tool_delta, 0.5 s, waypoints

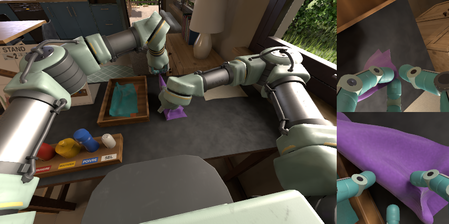R -8 403 425, -17 77 62, 38 63 -68, 49, tips 0 -33 146, 28 16 146, -28 17 146. L -46 317 557, -2 85 52, -19 -52 84, 7, tips 0 17 147, 8 -3 146, -8 -3 146. Base. Head -10 48. Camera 477, 0 75 66, 100 0 0

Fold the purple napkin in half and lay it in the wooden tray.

R490497507494508477501t500500500i500500501m500500501 L500500500500500500493t500500499i497501499m504501498 B500500500 E500500
